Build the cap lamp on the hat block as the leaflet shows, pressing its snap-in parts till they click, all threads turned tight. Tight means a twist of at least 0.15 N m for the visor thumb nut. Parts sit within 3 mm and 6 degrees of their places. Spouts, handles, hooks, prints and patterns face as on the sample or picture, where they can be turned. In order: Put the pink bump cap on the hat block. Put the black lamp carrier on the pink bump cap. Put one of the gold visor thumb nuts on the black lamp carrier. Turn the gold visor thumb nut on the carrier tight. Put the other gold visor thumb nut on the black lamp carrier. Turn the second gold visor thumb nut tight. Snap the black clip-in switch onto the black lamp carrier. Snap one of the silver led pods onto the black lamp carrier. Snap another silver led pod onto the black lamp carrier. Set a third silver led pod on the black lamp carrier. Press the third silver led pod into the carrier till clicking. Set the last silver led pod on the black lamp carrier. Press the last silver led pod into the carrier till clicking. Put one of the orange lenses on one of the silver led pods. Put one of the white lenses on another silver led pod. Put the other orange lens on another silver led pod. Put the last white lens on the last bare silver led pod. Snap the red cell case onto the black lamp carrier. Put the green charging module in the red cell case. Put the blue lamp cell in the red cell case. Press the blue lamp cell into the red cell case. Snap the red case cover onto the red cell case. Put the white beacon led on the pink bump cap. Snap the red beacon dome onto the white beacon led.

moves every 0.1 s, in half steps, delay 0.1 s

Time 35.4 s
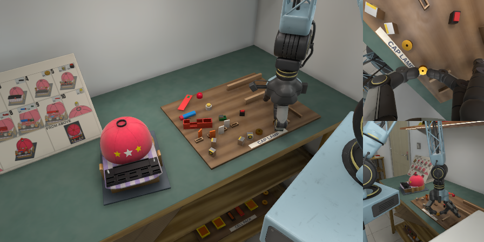C540 R570652430500600500518500598015t500479658i530618662m500517660r470618663e563469399

R400454457500506500500i500492506m500493497r500495504e458466417
R381466451500508500500t500506498i500492505m500492497r500494504e456476424
R371474446497508500500t500506497i500493504m500491496r500494504e458484435
R369478446497508500500t500507497i500494504m500490496r500495503e462488445
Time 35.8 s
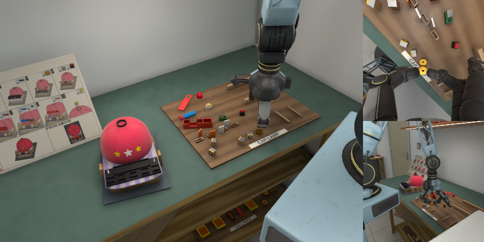C540 R549643421501600500522500598014t500479658i530608670m500517660r470611668e554463383

R366482445499508501500i500493504m500489495r500493504e466492456
R364484444500510500500r500493504e470496463
R366484443500510500500r500493504e472500471
R366484445499510501500i500496501r500494503e476502482
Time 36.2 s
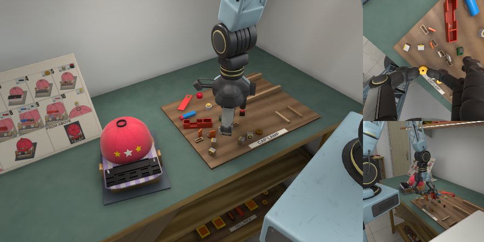C540 R522639410502600500528500596014t500479658i530600674m500517661r470604672e546462374

R369484446499510501500e470506481
R370486447499510501500i500496502r500496502e459508475
R369486446500510503500t500507496r500496502e448512469
R374490446500508503500
